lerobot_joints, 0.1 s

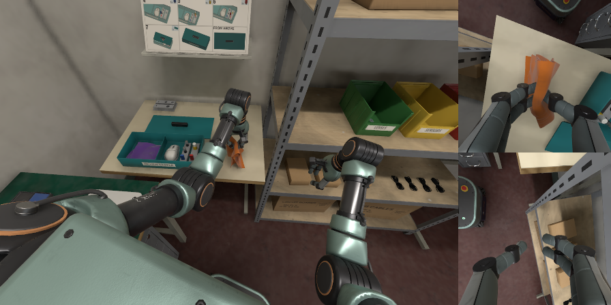R joints 27 -9 88 4 -102 -6, 594 -134 896, 21 21 -95, 96 15 25, 24, tips 0 -21 146, 12 20 146, -12 20 147. L joints 41 -5 69 -5 -107 -54, 625 194 910, 5 0 -100, -55 83 -3, 0, tips 0 17 143, 12 1 145, -12 -1 145. Torso joints 733. Base. Head 22 50. Camera 127 29 1490, 59 24 -77, 37 -93 0
{"right_j1.pos": 27.3, "right_j2.pos": -8.7, "right_j3.pos": 87.7, "right_j4.pos": 3.7, "right_j5.pos": -102.0, "right_j6.pos": -5.9, "right_grip.pos": 19, "right_thumb_x.pos": 0.0, "right_thumb_y.pos": -21.1, "right_thumb_z.pos": 146.0, "right_index_x.pos": 11.5, "right_index_y.pos": 20.3, "right_index_z.pos": 146.4, "right_middle_x.pos": -11.5, "right_middle_y.pos": 19.9, "right_middle_z.pos": 146.7, "left_j1.pos": 41.3, "left_j2.pos": -5.5, "left_j3.pos": 69.2, "left_j4.pos": -4.6, "left_j5.pos": -107.4, "left_j6.pos": -54.3, "left_grip.pos": 0, "left_thumb_x.pos": 0.0, "left_thumb_y.pos": 17.5, "left_thumb_z.pos": 142.9, "left_index_x.pos": 11.5, "left_index_y.pos": 1.0, "left_index_z.pos": 144.6, "left_middle_x.pos": -11.5, "left_middle_y.pos": -0.6, "left_middle_z.pos": 144.8, "t1.pos": 733.2, "forward.pos": 0.0, "left.pos": 0.0, "turn_left.pos": 0.0, "pan.pos": 22.0, "tilt.pos": 50.0}

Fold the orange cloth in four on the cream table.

{"right_j1.pos": 27.3, "right_j2.pos": -8.8, "right_j3.pos": 87.8, "right_j4.pos": 3.6, "right_j5.pos": -102.0, "right_j6.pos": -6.0, "right_grip.pos": 19, "right_thumb_x.pos": 0.0, "right_thumb_y.pos": -21.5, "right_thumb_z.pos": 145.2, "right_index_x.pos": 11.5, "right_index_y.pos": 21.0, "right_index_z.pos": 146.6, "right_middle_x.pos": -11.5, "right_middle_y.pos": 19.6, "right_middle_z.pos": 146.7, "left_j1.pos": 37.1, "left_j2.pos": -6.9, "left_j3.pos": 80.7, "left_j4.pos": -7.6, "left_j5.pos": -111.1, "left_j6.pos": -45.5, "left_grip.pos": 0, "left_thumb_x.pos": 0.0, "left_thumb_y.pos": -2.3, "left_thumb_z.pos": 133.8, "left_index_x.pos": 11.5, "left_index_y.pos": 16.4, "left_index_z.pos": 135.2, "left_middle_x.pos": -11.5, "left_middle_y.pos": 16.0, "left_middle_z.pos": 135.5, "t1.pos": 733.1, "forward.pos": 0.0, "left.pos": -0.1, "turn_left.pos": 0.0, "pan.pos": 22.0, "tilt.pos": 50.0}
